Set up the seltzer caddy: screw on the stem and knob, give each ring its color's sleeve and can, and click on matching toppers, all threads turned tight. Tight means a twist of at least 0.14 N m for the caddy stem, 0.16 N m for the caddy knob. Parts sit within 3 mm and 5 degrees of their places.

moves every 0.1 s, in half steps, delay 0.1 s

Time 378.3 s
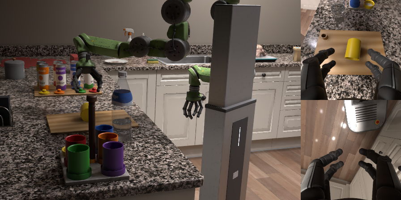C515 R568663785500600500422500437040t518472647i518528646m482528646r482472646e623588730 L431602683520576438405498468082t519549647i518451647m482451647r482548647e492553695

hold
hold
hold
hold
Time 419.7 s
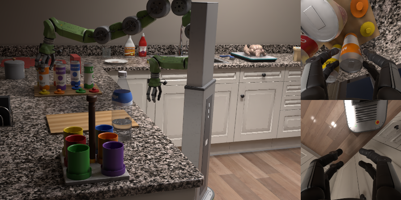C515 R512662867500600500450500413040t518472647i518528646m482528646r482472646e582586837 L350601796477597507469500405060t519538647i518462646m482462646r482538646e439549775

hold
Lt500494500i500505500m500505500r500494500
Lt500489500i500511500m500511500r500489500
Lt500488500i500512500m500512500r500488500
Lt500499500i500501500m500501500r500498500
Lt500495498i500506498m500508498r500493498
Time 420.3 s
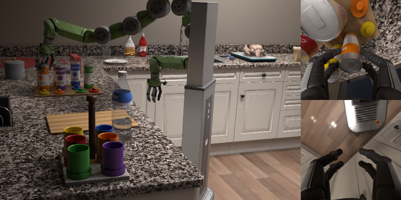C515 R512662867500600500450500413040t518472647i518528646m482528646r482472646e582586837 L350601796477597507469500405043t519530647i518470647m482469647r482528647e440549775

Lt500486496i500518495m500520494r500483495
Lt500479493i500528491m500530490r500473490
Li500526491m500528490
Lr500476491
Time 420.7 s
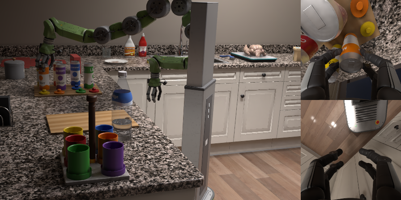C515 R512662867500600500450500413040t518472647i518528646m482528646r482472646e582586837 L350601796477597507469500405040t519528646i518472646m482472646r482526646e439549775

Lm500526491
hold
hold
L504468499
L505440495
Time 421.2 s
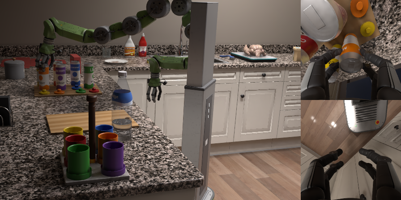C515 R512662867500600500450500413040t518472647i518528646m482528646r482472646e582586837 L350601796477597507469500405040t519528646i518472646m482472646r482526646e440549775

L511414484
L523410466
L537424440
L545448419
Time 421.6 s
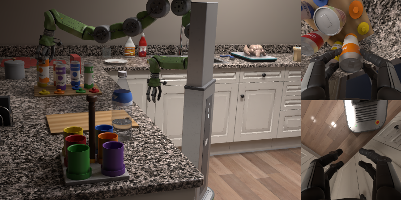C515 R512662867500600500450500413040t518472647i518528646m482528646r482472646e582586837 L352585791476597507469500405040t519528646i518472646m482472646r482526646e441548772

L550474406
L549484402
L549492400500498498500e525530450
L547492399500496498500e526526452
